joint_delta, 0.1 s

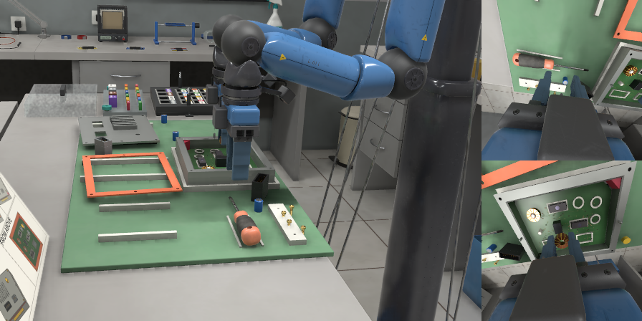R joints -37 7 96 0 -103 37, 395 22 950, 0 -1 -100, 0 -100 1, 27. L joints 7 -1 109 0 -107 -7, 420 258 967, 0 0 -100, 0 -100 0, 41. Torso joints 832. Base. Camera 637 1238 1342, -21 -92 -34, -98 20 5

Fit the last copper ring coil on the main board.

R457547424504531544473 L500500501500500500500 B500500500
